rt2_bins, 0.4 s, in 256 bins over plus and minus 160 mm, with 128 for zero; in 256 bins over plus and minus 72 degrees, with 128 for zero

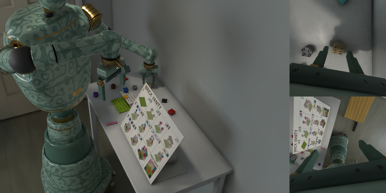R 465 -102 512, 0 0 -100, 0 -100 0, 110. L 212 542 39, -1 0 -100, 86 51 -1, 50. Base. Camera 1122 -869 1302, -43 64 -63, 83 56 2

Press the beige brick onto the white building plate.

0 128 128 128 128 128 128 0 127 129 115 128 128 129 139 128 128 128
